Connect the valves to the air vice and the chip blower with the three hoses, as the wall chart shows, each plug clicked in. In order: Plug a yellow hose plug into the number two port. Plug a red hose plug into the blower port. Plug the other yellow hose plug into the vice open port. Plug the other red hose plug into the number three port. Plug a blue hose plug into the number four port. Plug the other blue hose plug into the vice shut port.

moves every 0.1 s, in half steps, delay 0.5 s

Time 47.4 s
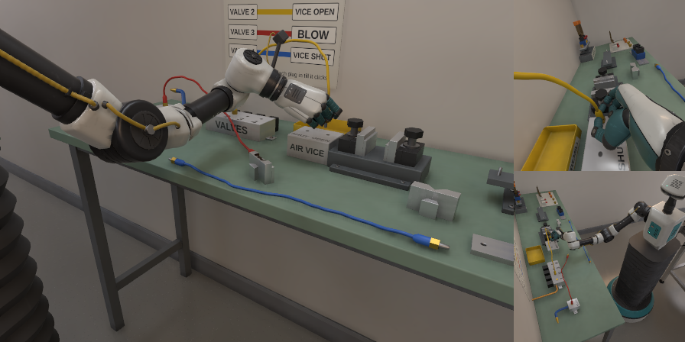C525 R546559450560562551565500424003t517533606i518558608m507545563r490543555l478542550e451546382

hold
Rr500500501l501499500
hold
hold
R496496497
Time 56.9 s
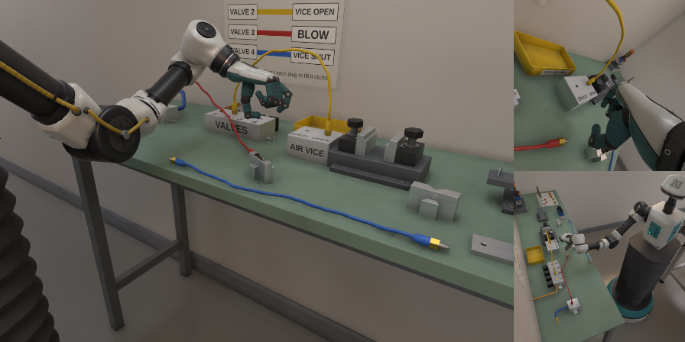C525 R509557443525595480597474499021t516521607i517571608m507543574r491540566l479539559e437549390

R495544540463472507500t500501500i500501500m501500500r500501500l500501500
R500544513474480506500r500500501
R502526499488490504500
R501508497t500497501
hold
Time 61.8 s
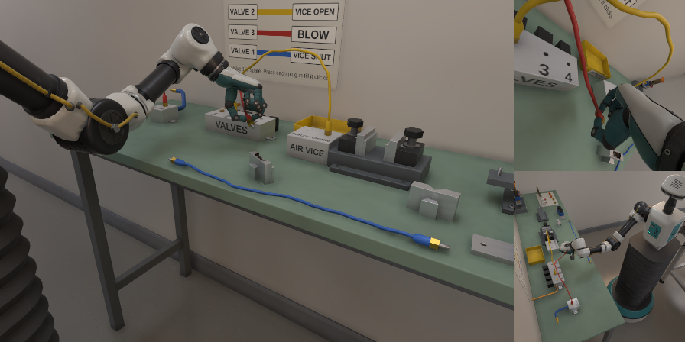C525 R499563458518596479594490533003t518533607i518558609m507545563r490543556l478542551e431547395

R489464532552514510500
R490472534552514510500
R493496539553512512500
R495518540553512512500
R497532535543510510500t501510495i502488493
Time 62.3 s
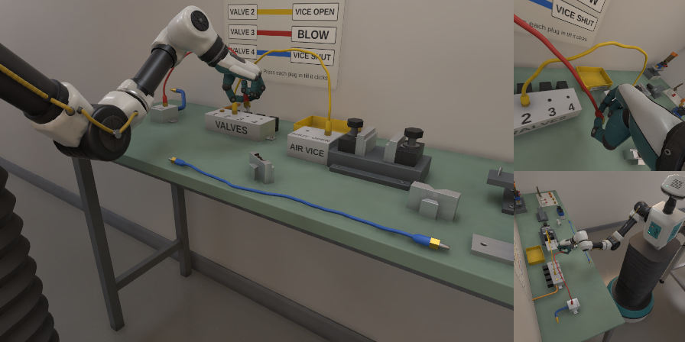C525 R497553467508597524598488515003t517533607i518558609m507545563r489543556l478542551e433549392

R497526526532508506500t501512493i503486491
R498514514517504503500t501512494i503487492
R497504504507502501500t501509495i502489493
hold
hold
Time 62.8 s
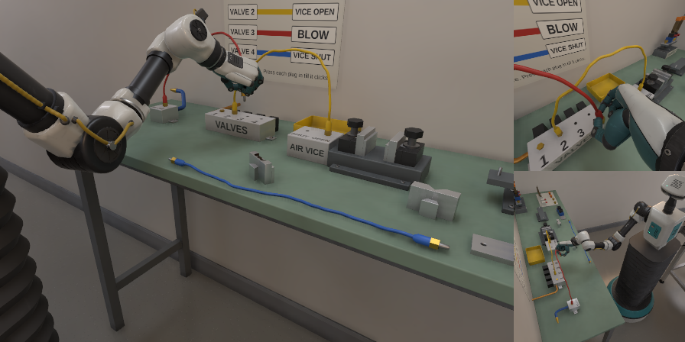C525 R495550479504576564600495499003t517533607i518558609m507545563r489543556l478542551e431553387

hold
R500502522502500499500
R501512547504502498500
R503520559506502499500
R501526555t501511494i503487492
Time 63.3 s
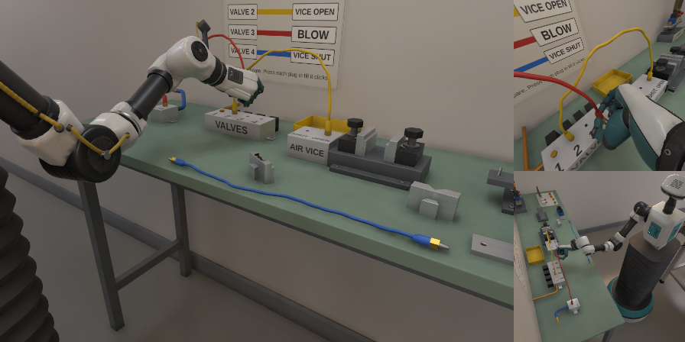C525 R495554483505566575600499495003t517533606i518558609m507545563r489543556l478542551e430556385

R501526542504500500500t501513493i503485491
R500524527t502515492i504483489
R499518512t502517490i504482487
R497510504t502514493i503485490l500500499
R497502499t501509495i502489493m500500499
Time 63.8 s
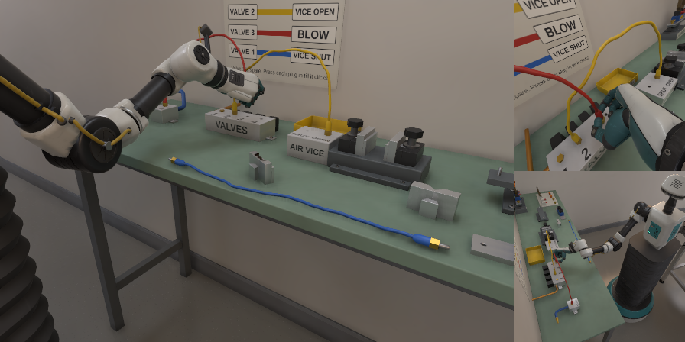C525 R496556491506564576600498494003t517533606i518558609m507545563r489543556l478542551e429552390

hold
hold
R497496499
hold
R497498499
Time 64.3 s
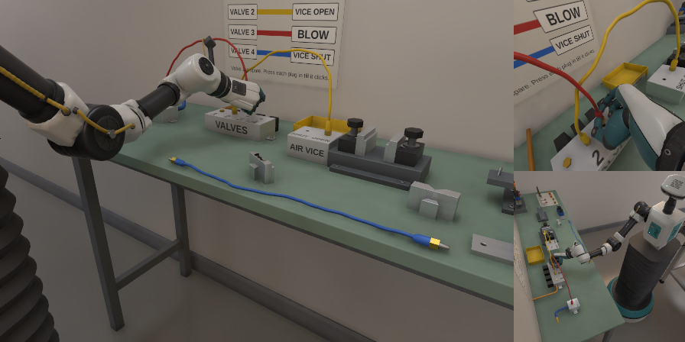C525 R497563498506563578600499494003t517533607i518558609m507545563r489543556l478542551e429549393

R497504499
R497506499
R497506499
R499504498
R498506496
hold
R497504499t500510495i502488493m500500501l501500501
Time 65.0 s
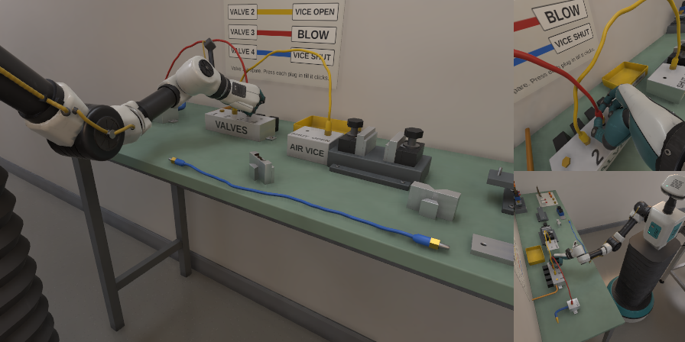C525 R496564498506563578600499494003t517533607i518558609m507545562r489543556l478542550e429549393

Rt501512493i503486491
R497502499t501514492i504484490
Rt501517491i504483488
Rt501519489i504481486
Rt502520488i505480485
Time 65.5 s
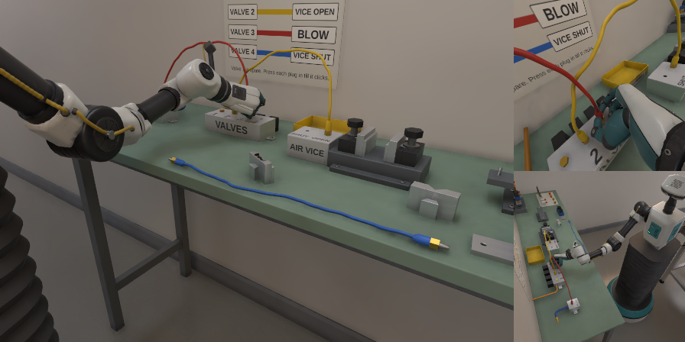C525 R497565497506562578600498494003t518533607i518558608m507545562r489543556l478542550e429550393

R496502497497500499500t502522487i505478484
R496502497487500500500t502523486i505478483
R497504499475502499500t502523485
R496506500467502501500
R495508498465500502500
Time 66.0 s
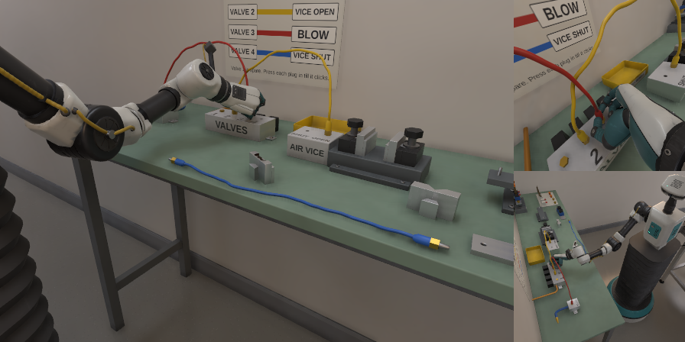C525 R497565498506563578600498494003t518533607i519558608m507545563r489544556l478542551e429549393

R494512496482500500500
R493516495498500496500
R493520495504500494500
R491528496502500495500
R491536496
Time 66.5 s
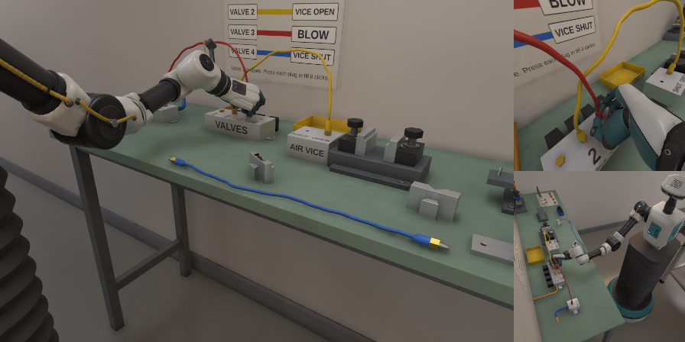C525 R497566497506575566600497493003t519533607i519557608m507545563r489544556l478542551e429545397

R494544496
R494548496495500503500
R492544497
R492544497t499523485i504478486
R494542496
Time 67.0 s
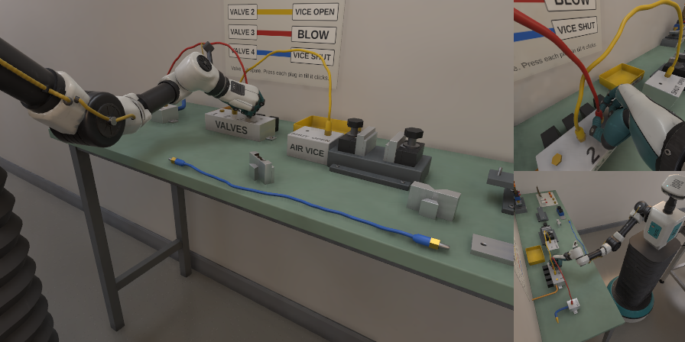C525 R497567497510575565599492494003t521533607i519557607m507545563r489544556l478542551e429545398

R494528496
R495512498495502507500
R495502498
R495496498498500505500
R495492498
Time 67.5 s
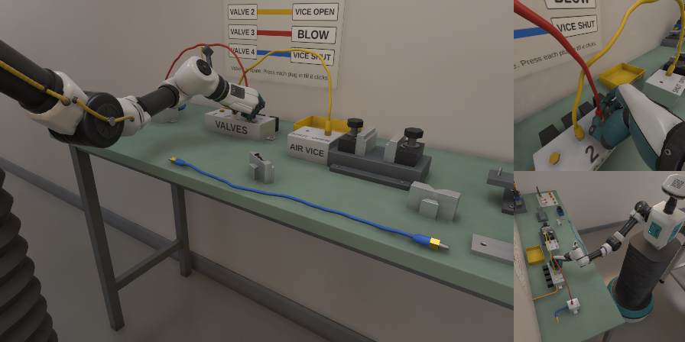C525 R497569497510575565599491494003t522534606i519558606m507545563r489544556l478542551e429545398

hold
hold
hold
Rt500513493i502488493
R495496498t500499500i500499500
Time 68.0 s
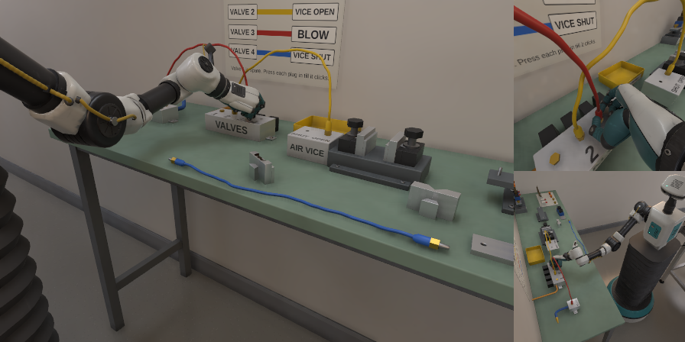C525 R497569497508577564600495493003t522534607i519557607m507545563r489544556l478542551e429545398

R496498500t500497500i499502500
Rt500495500i499504500
Rt498490499i498511499m500499503r500499502l500499501
R496496497t496481504i496524502m500499507r500498505l501497503
R496484487t495483509i497522508m500498507r500499503l500499504
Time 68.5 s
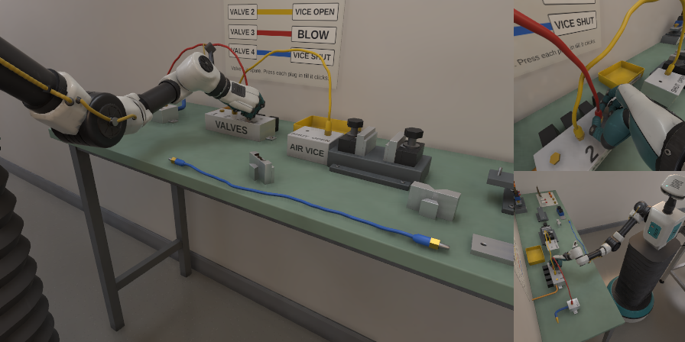C525 R496569497508577564600495493003t522534607i520558608m507545563r489544556l478542551e429545398

R494470470t495487509i498513508m500499507r500498506l501499503
R488458445500496500500i499505506m500500505r500500504l500501504
R481456422497488499500t498497502
R471478405496476497500r500500502l500500503
R460506397494464496500
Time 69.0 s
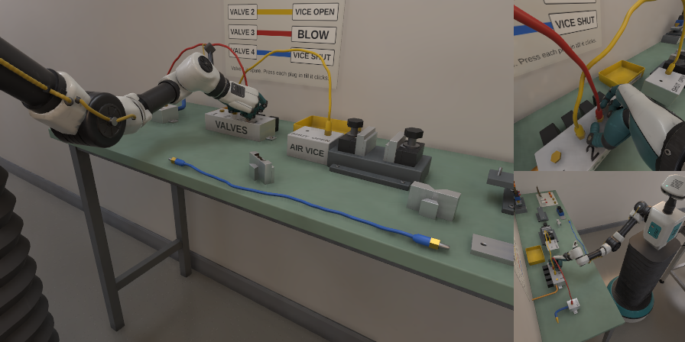C525 R496569497507577564600496494027t519518609i516576610m507544568r490542559l478540553e429545398

R460528411494464496500
R467532438495470498500r500499501l501500501
R480522470497482499500
R492508488r500499501
Rl500499501
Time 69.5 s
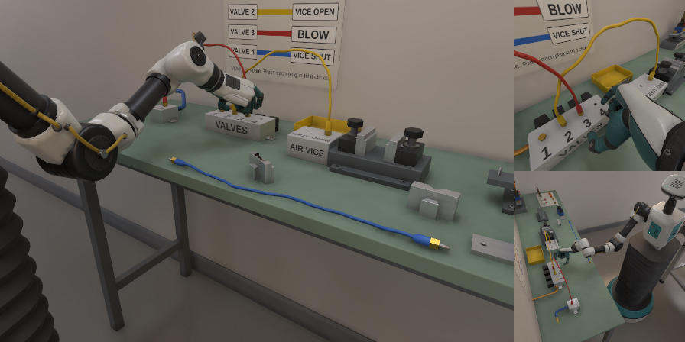C525 R491562479501578563600494505041t515509617i515586618m507544574r490541564l478540558e428555386

hold
hold
R492496484499494498500t501507493i501489490
R484494468497488499500t502512490i502488490
R474492439496476497500t502511491i502490492
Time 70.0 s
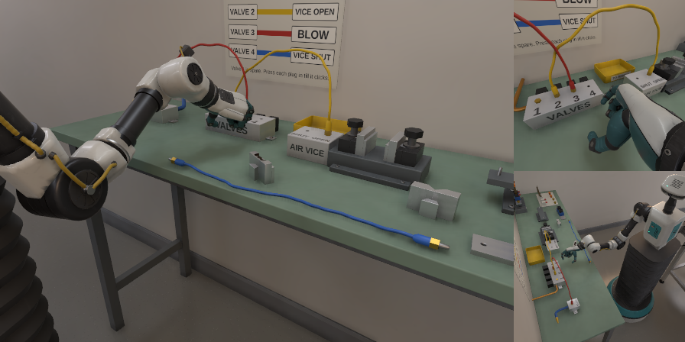C525 R486567468491579560597493523041t515509617i515586618m507544574r490540566l479540559e429564369

R466490414496464496500t501508495i501494498
R458490398492452493500t500501499i501495499l501500499
R455488395492448493500t500505498i502488496m500500498r500501498l501501498
R457490405493452495500t500501500i500499500m500500501r500501500l501500500
R462490419493458495500t500502500r500500501
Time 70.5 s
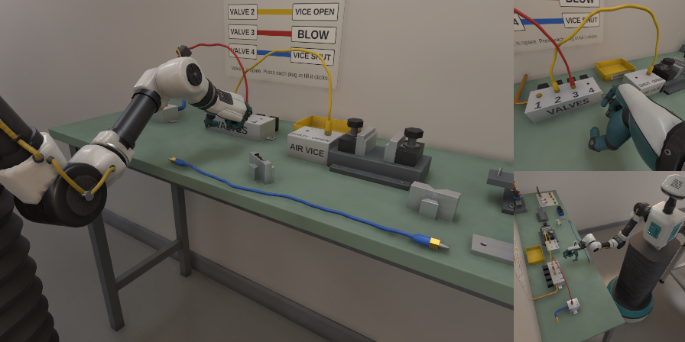C525 R484567464488580559596493529026t516518609i516574609m507544574r490540566l478539560e429565366

R461500435494462496500l500500501
R456514448495464498500
R462526468495470498500
R473530491496478497500
R485524505499488498500
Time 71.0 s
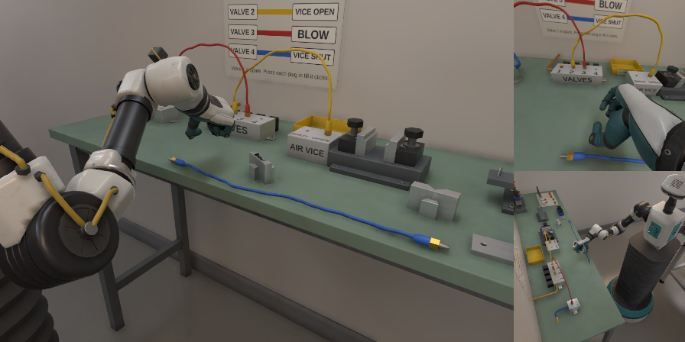C525 R473566438473585546577490564016t516524606i518566606m507543574r490540565l479539559e447562332

hold
R497500504
hold
hold
hold
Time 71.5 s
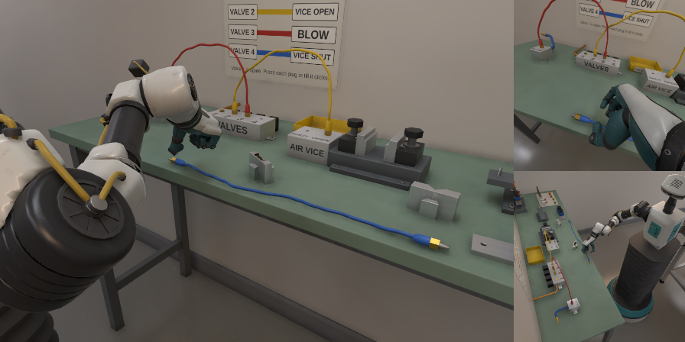C525 R465571429465587534558491581017t516524606i517569607m507544575r490540566l479539560e461547313

hold
R497498504
hold
R497500504
hold
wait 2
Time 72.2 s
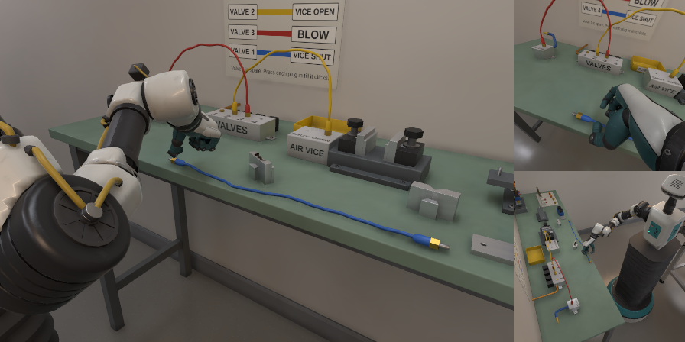C525 R464572429465587534557491582017t516524606i517569607m507544575r490540566l479539560e459549314

R491512509t500502500i500498500m500500499
R483528515t501507498i501493498m500500497r500501498l500500498
R477536521t501503499i501497499m500500499r500500499l500500499
R475536521t501508497i501493497m500500498r500500498l500500498
R479534517t500498501i499503501m500500502r500500501l501500501
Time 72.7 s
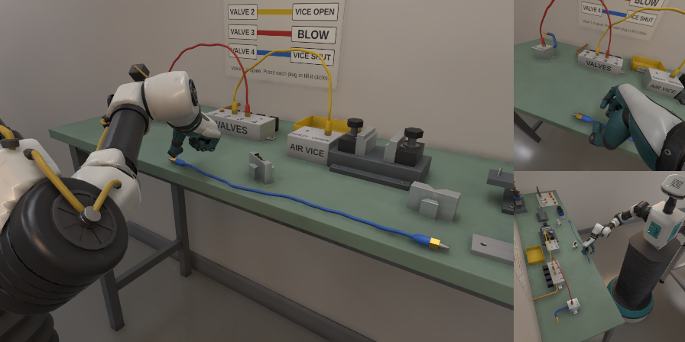C525 R464572429465587534557491582017t516524606i517569607m507544575r490540566l479539560e458550314

R484526513i499503502
R490516507
R494508505t500498501
R496504502
hold
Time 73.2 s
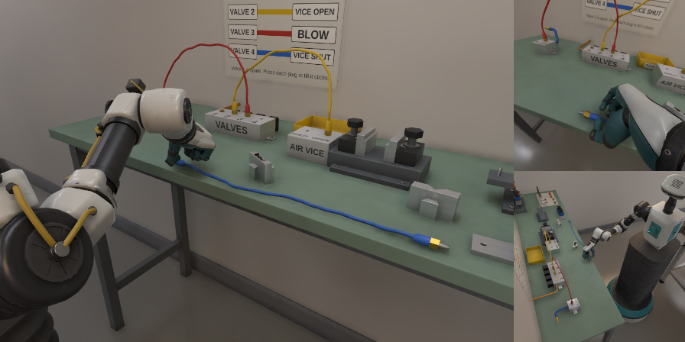C525 R460580434465587534557491582007t517531604i518563605m507544572r490540565l478539558e444561321

hold
hold
R498498501501500502500
hold
Rt500505500i500495500
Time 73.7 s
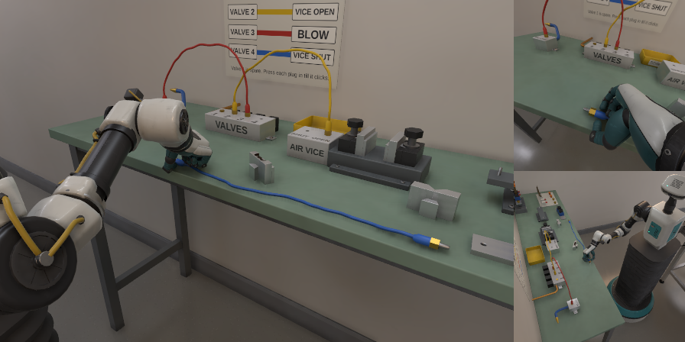C525 R458584435465587534557491582013t517527606i517567608m507544574r490540566l479539560e438565324

hold
Ri501495500
Ri501495500
Rt500501500i501495500
Rt500502500i500495500
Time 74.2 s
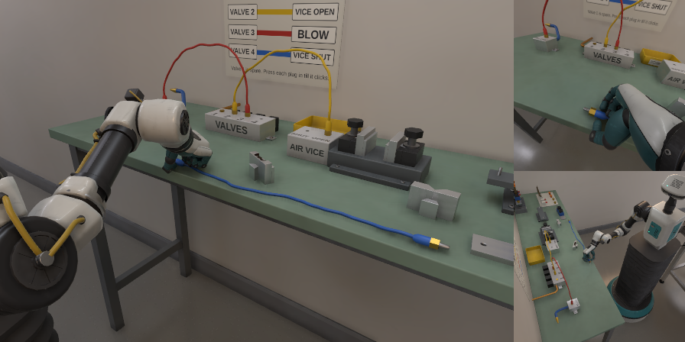C525 R458584435464587534557491582013t517527606i517567608m507544574r490540566l479539560e438565324

Rt500499500i500499499
Rt501505498i501494497m500500498r500500499l500500499
Rt501511495i502489494m500500497r500500497l500500497
Rt502514493i503486492m500500497
Rt502514493m500500497r500500497l501500497
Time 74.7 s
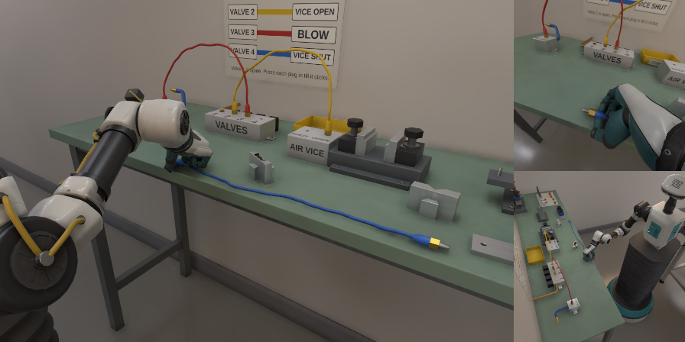C525 R458584435464587534557491582004t517532606i519559608m507544574r490540566l479539560e438565324

Rm500500497r500500497l501501498
Rm500500497l501501498
Ri503486492m500500497r500500497l500500498
hold
R498494501t502516491i504484490m500500497r500501497l500500498
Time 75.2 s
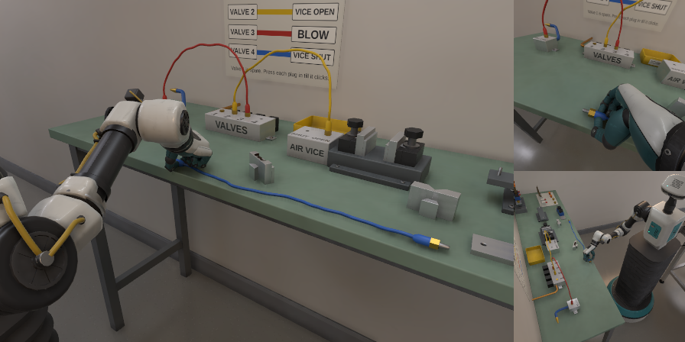C525 R458584435464587534557491582002t518534606i518557608m507544571r490540563l479539557e438565324

R498480501t502519488i504481487m500500497l500501498
R499458503499500498500t502520487i504480486m500500497r500501498
R494426514500494491500t503521487i505479486m500501498r500501498l500501499
R485400528502484481500t502517490i504482488m500501498l500501499
R475386544504474471500t501513493i503486491l500501499
R465388555503468465500t501515491i503484490m500501499r499501499l500501499
